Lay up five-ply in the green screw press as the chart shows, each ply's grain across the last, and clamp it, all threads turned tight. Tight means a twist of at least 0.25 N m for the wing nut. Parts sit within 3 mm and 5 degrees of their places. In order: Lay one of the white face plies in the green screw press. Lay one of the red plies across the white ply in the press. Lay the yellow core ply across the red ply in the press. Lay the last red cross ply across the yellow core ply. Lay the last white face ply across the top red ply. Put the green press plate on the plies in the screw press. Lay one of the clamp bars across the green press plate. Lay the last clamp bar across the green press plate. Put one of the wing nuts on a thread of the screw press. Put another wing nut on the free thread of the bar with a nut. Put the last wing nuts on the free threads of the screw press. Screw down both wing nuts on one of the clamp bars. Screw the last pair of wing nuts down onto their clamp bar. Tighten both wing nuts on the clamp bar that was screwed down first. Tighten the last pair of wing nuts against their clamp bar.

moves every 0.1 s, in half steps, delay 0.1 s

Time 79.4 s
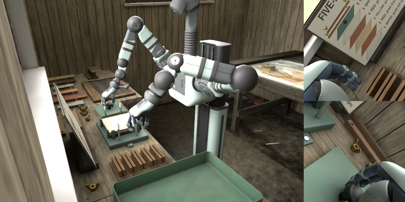C523 R432642566499600500414500448017t513522604i520553605m506551605r491534550e476530596 L486606440500600501596500528032t513483604i520438605m505438605r492466555e575561434

Rt500508498r500501498e482520588
Re481528585
Rt500509498r500501499e482534580
Rr500501499e482542575
R502496501500502500500i500495499e481548572
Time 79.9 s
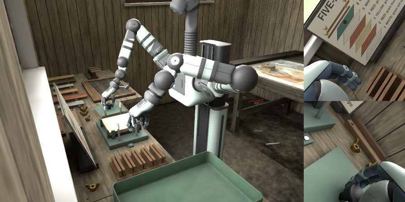C523 R432642566499600500414500448017t513522604i520553605m505551605r491536547e471538618 L486606440500600501596500528032t513483604i520438605m505438605r492466555e575561434

Re481554566
Rm500495498e483556558
Rt501510498e485560552
Re485562544
Re485562539
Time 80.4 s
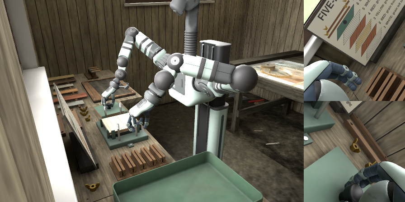C523 R432642566500600500414500449017t513523604i520552605m505551605r491536547e467554634 L486606440500600501596500528032t513483604i520438605m505438605r492466555e575561434

Re487560533
R502486501e495538522
R502470501e504508511
R501440498
R503408500
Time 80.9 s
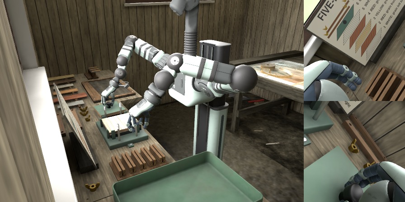C523 R432638566500600500414500449016t513523604i520552605m505551605r491536547e467560640 L486606440500600501596500528032t513483604i520438605m505438605r492466555e575560434

R504392495
R507390488e525456491
R514404470e514452473
R521424451500502500500
R529448428
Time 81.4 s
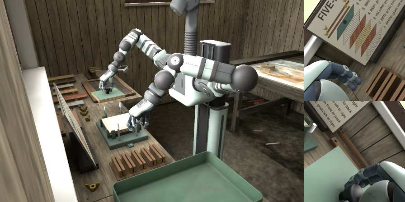C523 R434613562500600500414500449016t513523604i520552605m505551605r491536547e473547636 L486606440500600501596500528032t513483604i520438605m505438605r492466555e575561434

R536468409500502500500
R545482395500504500500
R547490389500504500500
R548492388500504500500e504466376
R548492388e508478377
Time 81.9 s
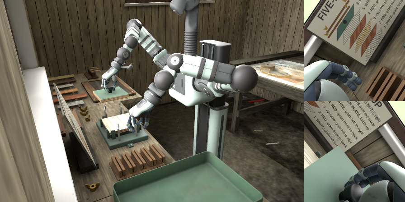C523 R444607536500600501412500452016t513523604i520552605m505551605r491536547e474533606 L486606439500600501596500528032t513483604i520438605m505438605r492466555e575561434

R548494390498504499500e520480381
R545496395e532484385
R538508413499502502500
R529522434499502502500i498495498
R517542462
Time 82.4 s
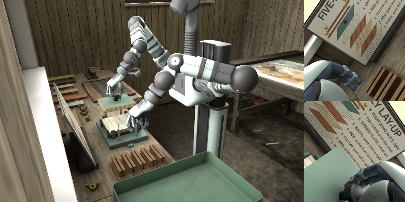C523 R456608509499600501411500454016t513523604i520552605m505551605r491536547e480530578 L486606439500600501596500528032t513483604i520438605m505438605r492466555e575561434

R507556485
R500552500
R502536504
R502518504
hold
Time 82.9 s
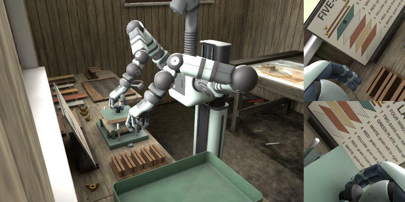C523 R457620505500600501411500455016t513523604i519552605m505551605r491536547e478535572 L486606439500600501596500528032t513483604i520438605m505438605r492466555e575561434

hold
hold
hold
hold
hold
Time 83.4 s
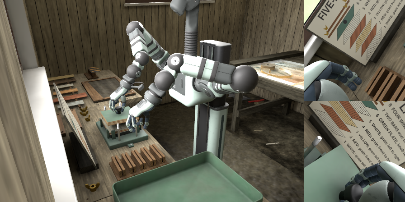C523 R457620505500600501411500455016t513523604i519552605m505551605r491536547e477535572 L486606439500600501596500528032t513483604i520438605m505438605r492466555e575561434

R500496503
hold
hold
hold
R503506502504498501500
R503514502509498502500
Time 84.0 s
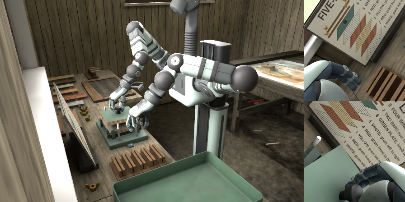C523 R457620505499600501411500455016t513523604i519552605m505551605r491536547e478535571 L486606439500600501596500528032t513483604i520438605m505438605r492466555e575561434

R503522502512498501500
R502522504509496502500
R502520504
R502516504t499510498i500496499
R502510504
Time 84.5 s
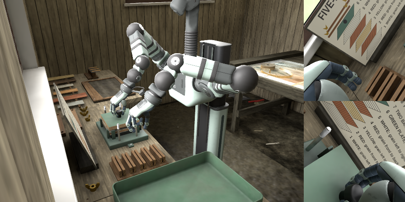C523 R457626505498600508412502453016t513523604i519552605m505551605r491536547e478537567 L486606439500600501596500528032t513483604i520438605m505438605r492466555e575561434

R503506502t499507498i500497499m500496498
R502502501t500502500i500499500m500499500
R500498503t500499500i499500500m500501500
Ri499501500
Rt500499500m500501500
Ri500501500m500501500
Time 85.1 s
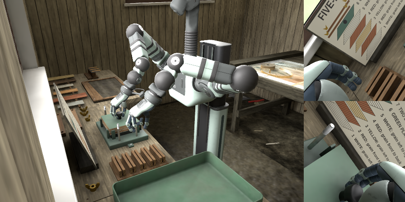C523 R457628505498600508412502453020t513521604i519554605m505553606r491536547e477538566 L486606439500600501596500528032t513483604i520438605m505438605r492466555e575561434

Rt500497500i500503500m500503500
Rt500493500i500509500m500509500r500499502
Rt500491500i500511500m500511500r500499504
Rt500494500i501509500r500499504
Rt500498500i501504500r500499505
Rr500499505
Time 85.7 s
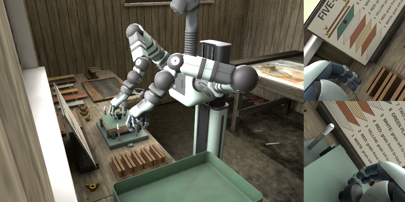C523 R457628505498600508412502453038t513513604i519565605m505564606r491535550e477538566 L486606439500600501596500528032t513483604i520438605m505438605r492466555e575561434

hold
hold
Rr500500501
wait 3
R502490501
R502474501
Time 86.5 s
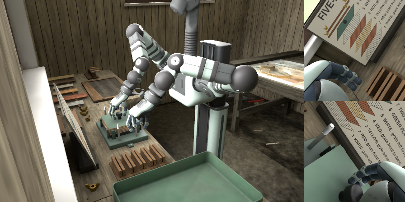C523 R457628505498600508412502453039t513514605i520565605m505565606r491534555e478538566 L486606439500600501596500528032t513483604i520438605m505438605r492466555e575561434

R495454506
R483438512
R457444522498502499500
R422472535e465506551
R392500547496502499500
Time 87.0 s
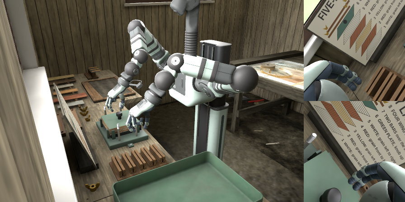C523 R451616508498600507412502453039t513514605i520565605m505565606r491534555e476534576 L487606439500600501596500528032t513483604i520438605m505438605r492466555e575561434

R377514556
R376518557496502499500
R377516556494502501500
R377516556
R377516556496500502500
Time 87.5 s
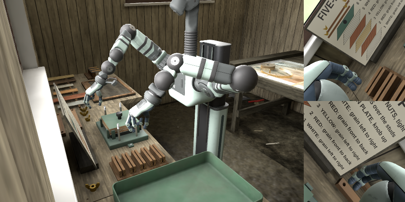C523 R422619520500600504411501454039t513514605i520565605m505565606r491534555e466541588 L486606439500600501596500528032t513483604i520438605m505438605r492466555e575561434

R385524552494500501500
R401534544496502499500
R431548532497502500500
R465562518
R488562509
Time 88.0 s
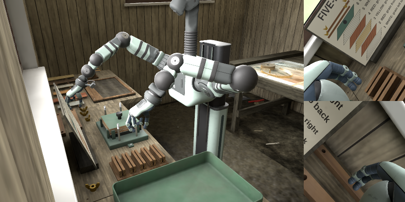C523 R393629532500600500411500455039t513514605i520565605m505565606r491534555e456554593 L486606440500600501596500528032t513483604i520438605m505438605r492466555e575561434

R499548502
R502528501
hold
R503502502
hold
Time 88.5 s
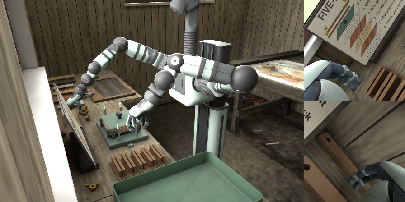C523 R392638532499600500411500455039t513514605i520565605m505565606r491534555e454558592 L486606440500600501596500528032t513483604i520438605m505438605r492466555e575561434

R502498501
hold
R502500501
R504510501
R504520501e492518501
R504528501
R503532502t500502500i500499500m500498500
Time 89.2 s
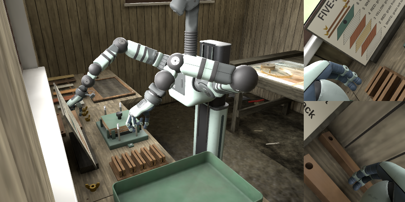C523 R393641532499600500411500455039t513514605i520565605m505565606r491534555e453560592 L486606439500600501596500528032t513483604i520438605m505438605r492466555e575560434

R503526502t500505500i500496500m500494500
R503518502t500505500i500495500
R502508501t500505500m500494500
Rt500504500i500496500m500494500
R500498503t500504500i500496500m500494500
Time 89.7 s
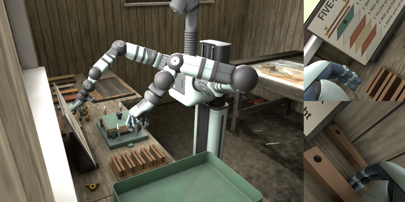C523 R393646532499600500411500455028t513519605i520560605m505558606r491534555e452562592 L486606440500600501596500528032t513483604i520438605m505438605r492466555e575561434

Rt500499500i500496500m500499499
Ri500496500m500500499
Ri500495500
R502496501t500506499i500499500m500497499
R502482501t501516497i499496499m500493498r500500499
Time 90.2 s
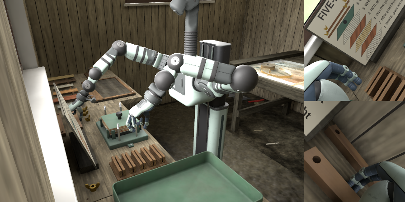C523 R393646532499600500411500455027t513517605i520555605m505557605r491534555e452562592 L486606439500600501596500528032t513483604i520438605m505438605r492466555e575561434

R500460503t502524493i499493497m500489496r500500497
R509430507t502524493i498490497m500488496
R523408513502498501500i498489496m499487495
R542396521503498502500r500500498
R558398523505500504500i499489497r500500498
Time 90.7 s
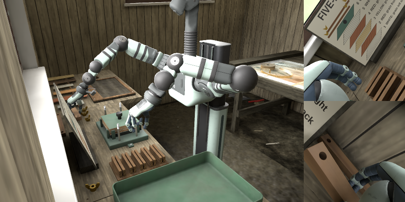C523 R396631534499600501411499454023t513521605i519556605m505556605r491534552e457550597 L486606439500600501596500528032t513483604i520438605m505438605r492466555e575561434

R568412511506502502500t502523492r500500498
R571430490506500502500
R577456461506500502500r500501498e530466472
R582476438e524476447
R587488419504500501500e525480426
